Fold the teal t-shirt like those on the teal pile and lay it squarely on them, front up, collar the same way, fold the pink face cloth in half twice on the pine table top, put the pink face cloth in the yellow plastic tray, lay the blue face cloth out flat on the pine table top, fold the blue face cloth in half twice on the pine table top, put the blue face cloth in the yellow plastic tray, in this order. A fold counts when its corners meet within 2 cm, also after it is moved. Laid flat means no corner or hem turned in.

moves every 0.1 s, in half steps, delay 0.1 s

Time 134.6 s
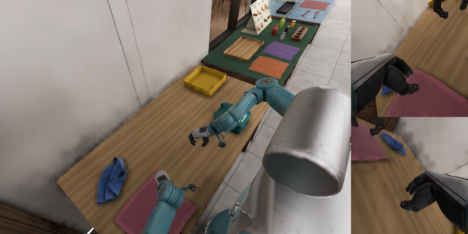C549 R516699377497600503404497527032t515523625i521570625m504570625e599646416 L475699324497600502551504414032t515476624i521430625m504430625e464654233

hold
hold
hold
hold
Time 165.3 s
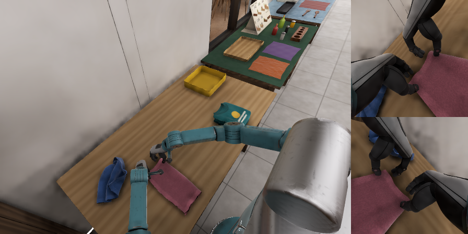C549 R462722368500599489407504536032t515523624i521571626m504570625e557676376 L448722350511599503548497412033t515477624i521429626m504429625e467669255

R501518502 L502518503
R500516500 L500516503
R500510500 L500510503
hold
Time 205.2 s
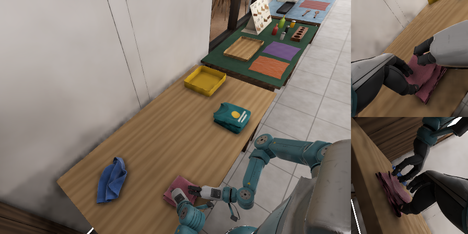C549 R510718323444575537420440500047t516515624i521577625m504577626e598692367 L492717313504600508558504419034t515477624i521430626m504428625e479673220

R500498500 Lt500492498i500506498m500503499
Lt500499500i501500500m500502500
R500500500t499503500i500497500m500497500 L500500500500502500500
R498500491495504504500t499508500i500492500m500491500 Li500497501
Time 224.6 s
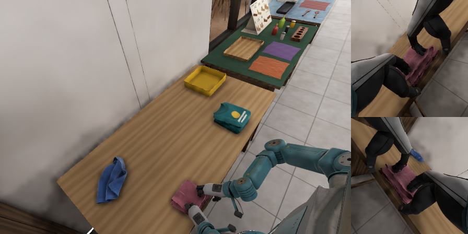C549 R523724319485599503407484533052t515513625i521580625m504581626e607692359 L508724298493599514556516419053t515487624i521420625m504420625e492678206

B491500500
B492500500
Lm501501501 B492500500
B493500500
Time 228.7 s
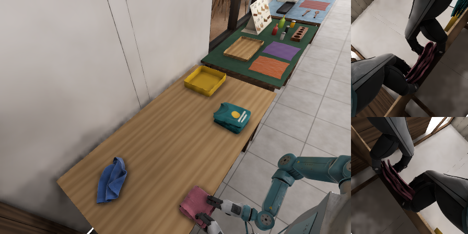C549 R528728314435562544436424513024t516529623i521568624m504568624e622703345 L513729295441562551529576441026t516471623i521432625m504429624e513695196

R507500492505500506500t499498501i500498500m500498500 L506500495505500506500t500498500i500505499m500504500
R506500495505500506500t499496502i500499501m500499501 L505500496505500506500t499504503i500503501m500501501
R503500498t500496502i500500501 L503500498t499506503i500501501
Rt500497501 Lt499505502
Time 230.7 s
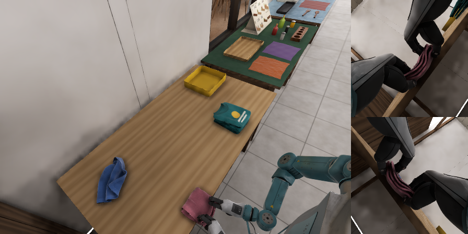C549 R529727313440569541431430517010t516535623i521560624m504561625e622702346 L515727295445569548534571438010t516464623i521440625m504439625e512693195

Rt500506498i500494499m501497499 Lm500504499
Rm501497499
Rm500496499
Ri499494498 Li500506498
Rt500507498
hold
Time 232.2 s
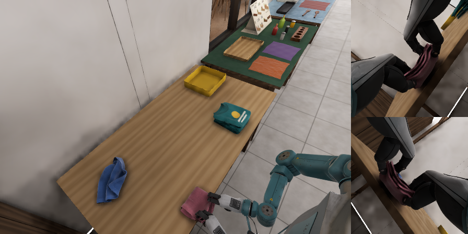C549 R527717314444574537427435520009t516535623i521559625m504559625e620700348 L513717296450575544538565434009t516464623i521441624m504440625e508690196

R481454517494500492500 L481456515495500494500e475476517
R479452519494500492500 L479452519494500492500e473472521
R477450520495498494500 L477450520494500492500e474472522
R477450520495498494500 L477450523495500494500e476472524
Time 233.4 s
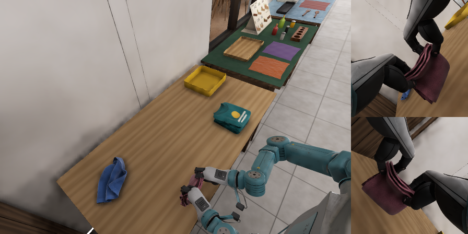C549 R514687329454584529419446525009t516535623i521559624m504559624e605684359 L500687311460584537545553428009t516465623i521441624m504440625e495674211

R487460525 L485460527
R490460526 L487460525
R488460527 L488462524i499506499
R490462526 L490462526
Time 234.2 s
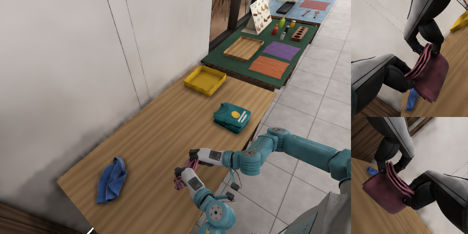C549 R509671341454584529419446525009t516535623i521559624m504559624e602674364 L495671322460584537545553428009t516465623i521442625m504441625e492665223

R498480514 L498482514t501490497m500504498
L499494506i499507498
hold
hold
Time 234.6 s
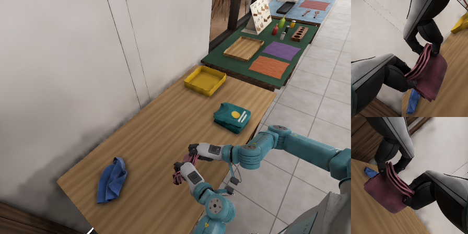C549 R509667343454584529419446525009t516535623i521559624m504559624e602671366 L494668325460584537545553428009t516465624i521442625m504441625e492663227

hold
hold
R500500500
hold
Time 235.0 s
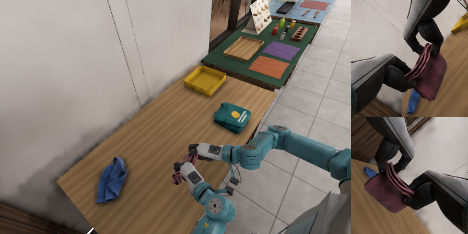C549 R509668343453583529419446525009t516535623i521559624m504559624e602672366 L494668325460584537545554428009t516465624i521442625m504441625e492663227

hold
hold
B501498500
B502494500
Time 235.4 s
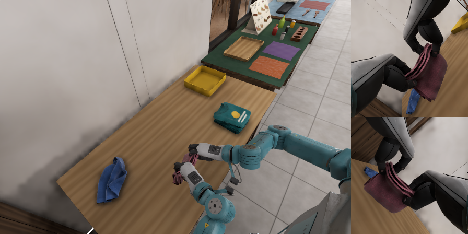C549 R509668343453583529419446525009t516535623i521559624m504559624e602672366 L494668325460584537545554428009t516465624i521442625m504441625e492663227

R501500502499500498500 B504488500
B506482500
B508476500
B510470500
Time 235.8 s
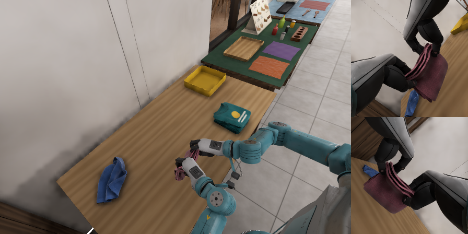C549 R511668349454584529419447525009t516535623i521559624m504559624e604671371 L496668331460584537545554429009t516465624i521442625m504441625e494663232

B512465500
B513461500
B515457500
B516452500
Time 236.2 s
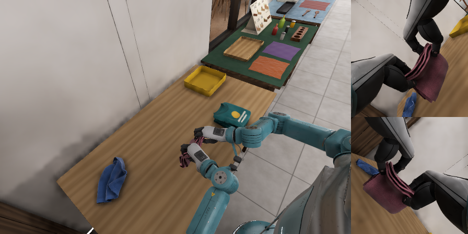C549 R516668365454584529419447525009t516535623i521559624m504559624e609671386 L502668347460584537545554429009t516465624i521442625m504441625e499663247

B517448500
B519445500
B520442500
B521439500
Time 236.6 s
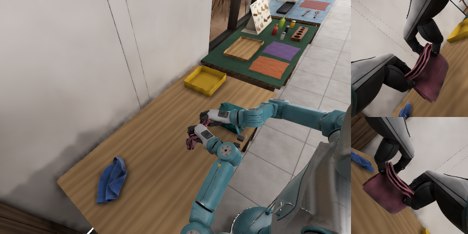C549 R525667389454584529419447525009t516535623i521559624m504559624e616671408 L510668370460584537545554429009t516465624i521442625m504441625e507663270

B521436500
B522434500
B522433500
B523433499
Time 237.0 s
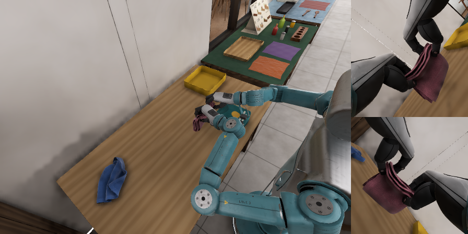C549 R535667418454584529419447525009t516535623i521559624m504559624e626671437 L520668399460584537545554428009t516465624i521442625m504441625e516663298

B523432499
B523432500
B522433500
B522435500
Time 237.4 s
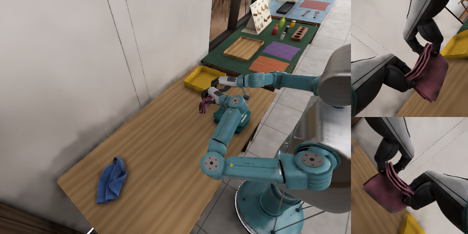C549 R545668448454584529419447525009t516535623i521559624m504559624e637671467 L531668430460584537545553428009t516465624i521442625m504441625e527663328

B522436500
B521438500
B520441500
B519444500
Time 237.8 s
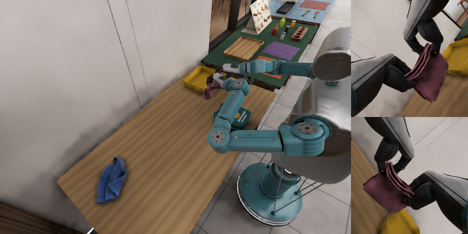C549 R555668477454584529419447525009t516535623i521559624m504559624e647671496 L540668458460584537545553428009t516465624i521442625m504441625e537663357

R499500498 B518447500
B517451500
B515455500
B513459500
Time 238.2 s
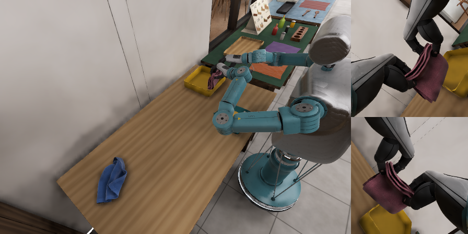C549 R563668500454584529419447525009t516535623i521559624m504559624e655671520 L548668481460584537545553428009t516465624i521442625m504441625e545663381

B512464500
B511469500
B509475500
B506481500
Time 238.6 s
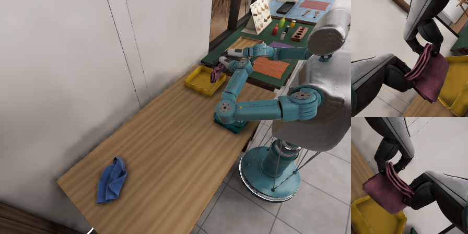C549 R568668515454584529419447525009t516535623i521559624m504559624e661671536 L554668497460584537545553428009t516465624i521442625m504441625e551663398

B504486500
B503491500
hold
L499500498
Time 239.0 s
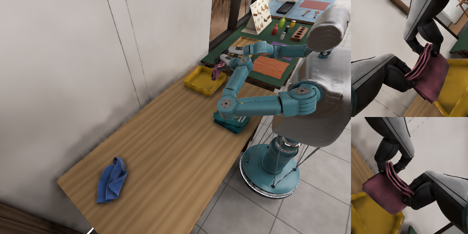C549 R570668521454584529419447525009t516535623i521559624m504559624e663671543 L556668502460584537545553428009t516465624i521442625m504441625e553663404

hold
hold
hold
hold
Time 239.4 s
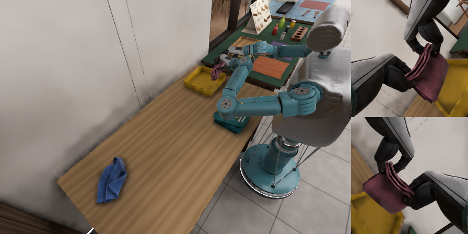C549 R570668520454584529419447525009t516535623i521559624m504559624e663671543 L555668502460584537545554428009t516465624i521442625m504441625e553663404

hold
hold
hold
hold
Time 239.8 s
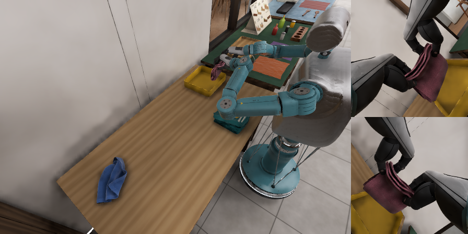C549 R570668520454584529419447525009t516535623i521559624m504559624e663671543 L555668502460584537545554428009t516465624i521442625m504441625e553663404

hold
hold
hold
hold
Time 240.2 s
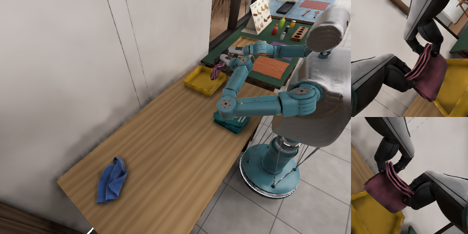C549 R570668520454584529419447525009t516535623i521559624m504559624e663671543 L555668502460584537545554428009t516465624i521442625m504441625e553663404

hold
R485502519501500502500 L486502518501500502500
R469504539502500503500 L471504538502500503500
R464506548504500505500 L465506547504500505500
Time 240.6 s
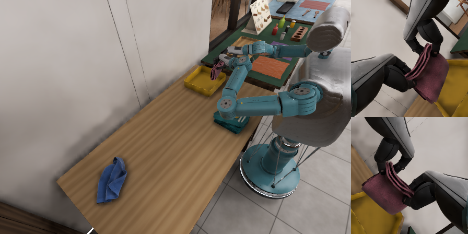C549 R568668523453583530420446525009t516535623i521559624m504559624e663671543 L553668504459583538544554429009t516465624i520442625m504441625e553663405

R467508546504498505500 L467508546504500505500
R469510544504498505500 L467508543504498505500
R467512543504500505500 L466510541504498505500
R466512541505500506500 L468512540505500506500e506500518
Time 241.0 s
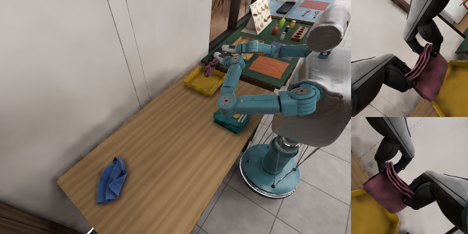C549 R560670533451581531421443523009t516535623i521559624m504559624e664671544 L546669514456581539543557430009t516465624i521442625m504441625e555664410

R467512538505500506500 L468514540505500506500e506498518
R468516540505500506500 L468516540505500506500
R467518543505500506500 L468518540505500506500
R466522541506500508500e495502496 L466522541505500506500
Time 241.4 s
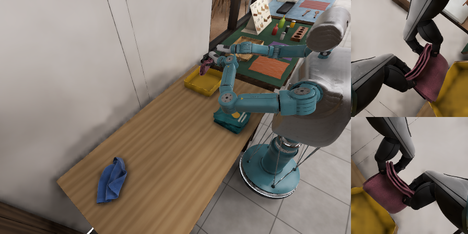C549 R553673542447578534423439521009t516535623i521559624m504559625e663672543 L539673523453578541541561432009t516464624i521442625m504441625e557664415

R465524540505500509500 L465524543506500508500
R467526538505500509500 L468528540508500507500
R470530536505500506500t500507498 L471530535508500507500
R475532530505500506500i500494498 L475532530505500506500
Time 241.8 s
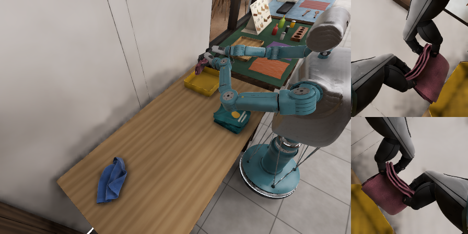C549 R545678550443574537427434519008t516536623i521559625m504559625e662673541 L531678532449573545538566435009t516464623i521441625m504441625e560666421

R477532523505500506500 L479532522505500506500
R482534516504500505500 L484534515504500505500
R486536511504500505500 L486536511502500503500
R490540510 L487538510502500503500
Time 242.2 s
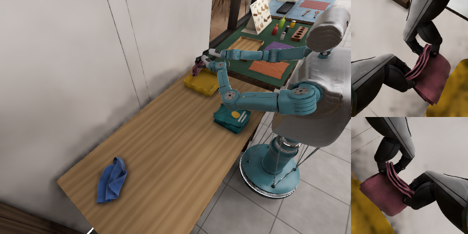C549 R541685555441570539429431517008t516536623i521559625m504559625e659676538 L527685536446570546535569437008t516464623i520441625m504441625e564670425

R491542507502500503500 L491542507502500503500e515514509
R492544506 L494546505502500503500
R495544504501500502500 L495542504
R498528501 L500528503
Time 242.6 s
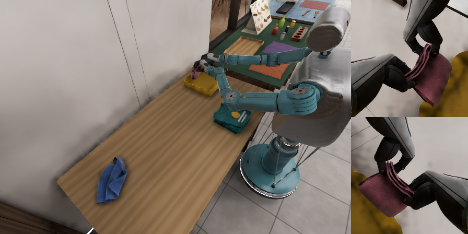C549 R539694557439569540431430516008t516536623i521559625m504559625e658681533 L525694538445568548534571438008t516464623i520441625m504441625e568673427

L500510500
hold
hold
hold
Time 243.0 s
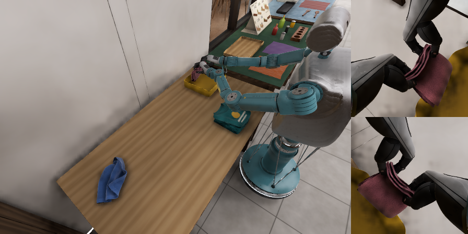C549 R539697557439568540431429516008t516536623i521559625m504559625e657683531 L525697538445568548534571438008t516464623i520441625m504441625e569675428

hold
hold
hold
R504510499 L503510498
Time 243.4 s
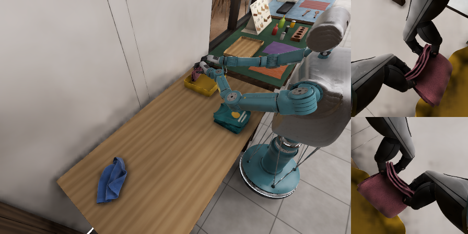C549 R539697557439568540431429516008t516536623i521559625m504559625e657683531 L525697538445568548534571438008t516464623i520441625m504441625e569675428

R509520495499500498500 L508520494
R511526491 L511524491499500498500
R511524491499500498500 L511524491498500497500
R511524491498500497500 L511524491498500497500
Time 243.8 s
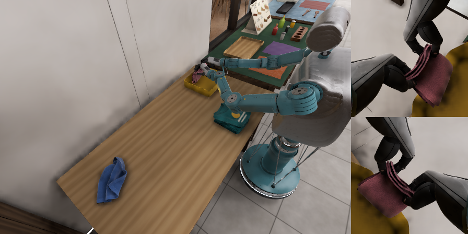C549 R540701556440569540430430516008t516536623i521559625m504559625e659685531 L526701537445569547535570438008t516464623i520441625m504441625e570677427

R511524491e511506501 L511524491498500497500
R513524490498500497500 L513524490498500497500
R514524489498500497500 L514524489498500497500
R514524489498500497500 L514524489498500497500
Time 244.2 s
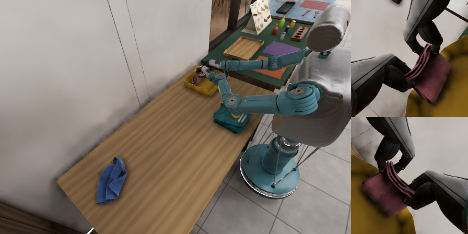C549 R543706554441571539429432517008t516536623i521559625m504559625e661686530 L529706535447571546536568436008t516464623i520441625m504441625e571679425

R514524489496500495500 L514522489498500497500
R514520489 L514522489496500495500
R514520489498500497500 L514520489e496504488
R513518490498500497500 L513516490498500497500
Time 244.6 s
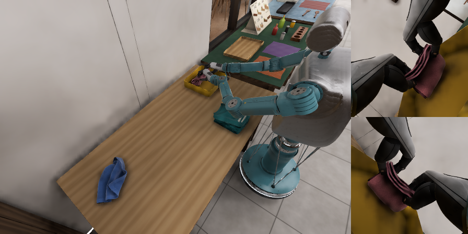C549 R546711551443574537427434519008t516536623i521559625m504559625e664689530 L532711532449574544538566435009t516464623i520441625m504441625e571682423

R511514491498500497500 L511514491498500497500
R511512491498500497500 L511514491498500497500
R511512491498500497500 L511512491498500497500
R509510493 L509510493
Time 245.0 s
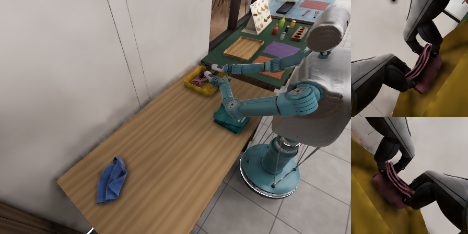C549 R549714549445576536426436520008t516536623i521559625m504559625e666690530 L535714530451575543539564434009t516464623i520441625m504441625e571683421

R508508494499500498500 L508508494499500498500
R505504496 L505506496
R502502499
hold
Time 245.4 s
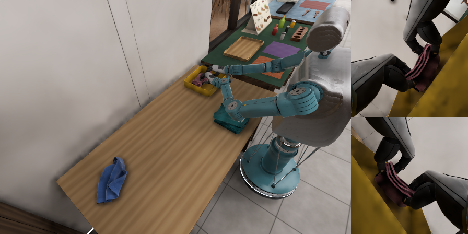C549 R550715548446576535425437521008t516535623i521559625m504559625e668691530 L536716529451576543540563433009t516464623i520441625m504441625e571684420

hold
R502502499496498495500 L502502499498500497500
R505506496494498492500t500502499i500499499m500501500 L503504498494500492500t500496499i500502499m500500499
R506506498494500492500t499493501i500507501m500508501 L505506496493500491500t500507500i501493500m500492500
R503506498494500492500t499487501i500512501m500513501 L505506496493502491500t500513501i501487500m500488500
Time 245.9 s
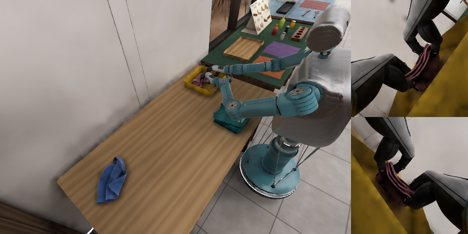C549 R551716548448579533423440521009t516535623i521559624m504559625e668690531 L537716529454578541542560432009t515465624i521441625m504440625e570683420

R503504498493500491500t499486501i500512500m500512500 L502504496494502492500t500514501i500487500m500488500
R504504499494500489500t500491501i500508500 L502502496494500492500m500493500
R504502499493500491500i500503500 L503502498493500491500t500504500i500497500
R504502499493500491500 L503502498493500491500
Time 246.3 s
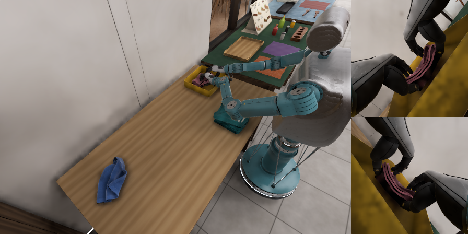C549 R552717547453583529419446524036t515522624i521572625m504572625e667688533 L538717528459583538545554429036t515478625i521427625m504427625e569682420

R503500498494500492500t500501500 L502502496494500492500
R503500498494500492500 L502500496494500492500
R504502499493498491500 L500500497493500491500
R504500502493498491500 L500502497493500491500
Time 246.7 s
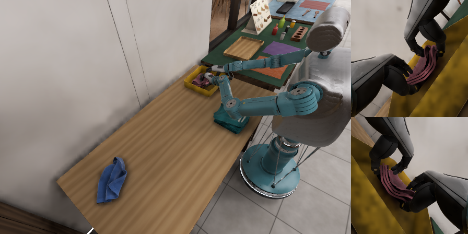C549 R553718546459587525416453527037t515521625i521573625m504573625e666685535 L538718527464587533548548426037t515479624i521427625m504427625e568680420

R506500501493500491500 L501502494493500491500
R507500499491500489500 L502500493491500489500
R509498498490500487500 L503498490490500487500
R514498499490500487500e498478517 L505498486490500487500
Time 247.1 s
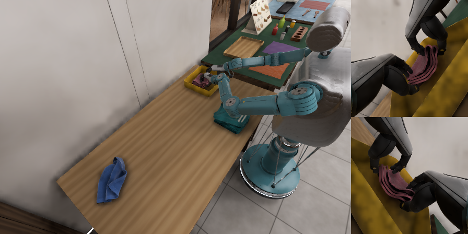C549 R554718546465592520413461529037t515521625i521573625m504573625e665682537 L539718526471592528551540424037t515479624i521427625m504427625e566678421

R516496498490500487500 L506496485490500487500
R514494499490500487500 L505494486490500487500e488480497
R507488502494500489500 L501488492493500491500e487478500
R504482505494500492500 L496480495494500492500
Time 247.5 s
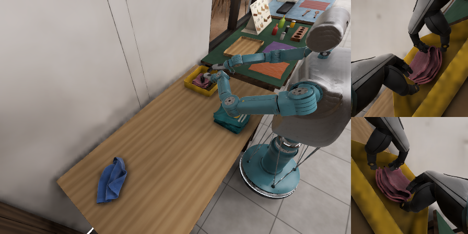C549 R558718546474596513409471531037t515521625i521573625m504573625e665678540 L540718523480596522555529421037t515479624i521427625m504427625e564674420

R501472504495498494500 L493472498495502494500
R499462506496500495500 L492462499496502495500
R498458507498500497500 L494460499496500495500
R498460507498500497500 L494460499
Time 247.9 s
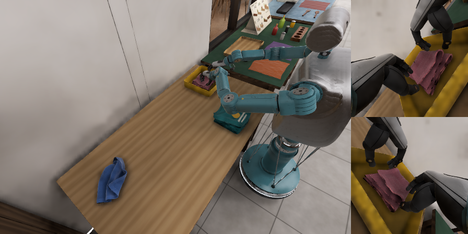C549 R558712547479597510408477532037t515521625i521573625m504573625e664674542 L540712522485597518555524420037t515479624i521427625m504427625e562670420

R501462507496500495500 L494464499498500497500
R501464507 L492464499498500497500
R501466507498500497500 L493466498498500497500
R499466508 L493466498498500497500
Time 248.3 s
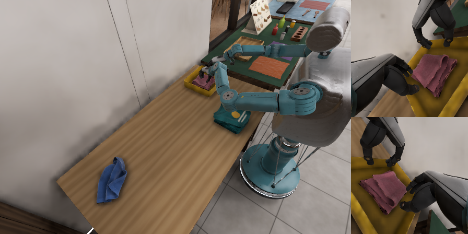C549 R558704548481598508407480532037t515521625i521573625m504573625e662669544 L538704522487598516556521420037t515479624i521427625m504427625e560666421

R499466508499500498500 L493466498
R501468507499500498500 L492468499499500498500
R501480504499500498500 L494480499
hold
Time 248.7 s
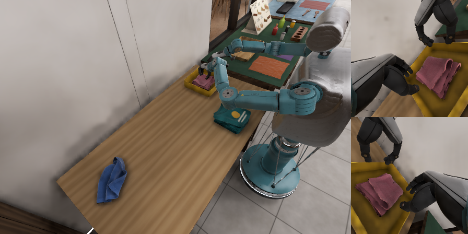C549 R558697549483598506407481532037t515521625i521573625m504573625e661666545 L537697521489598515556519419037t515479624i521427625m504427625e559662421

L500500500
hold
R497502500t500503500i500498500m500498500 L501502502499500498500t500496500i500503500m500502500
R486520495496500495500i500499500m501500500 L499522511498500494500t500497500i500502500m500501500
R475540491492500493500t500507499i500497500m501499500 L496540521495500491500t500493499i500504499m500502500
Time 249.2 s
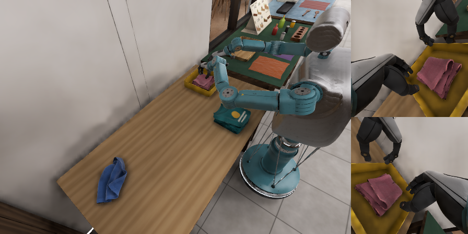C549 R558696550483598506407482532036t515522625i521572625m504573625e661665545 L537696521490598515556518419036t515478624i521428625m504427625e559661422

R469546489489500493500t500501500i500497500m500497500 L496550524495500491500t499500500i500501500m500500501
R470544488491498495500t500504499m500499500 L497548525497500490500t500496500i500503500m500501500
R474540490494498495500t500498500m500499500 L497544522497500490500t500501500i500500501m500502500
R478540492494500495500m500498500 L498538517497500492500t500498500i500501500
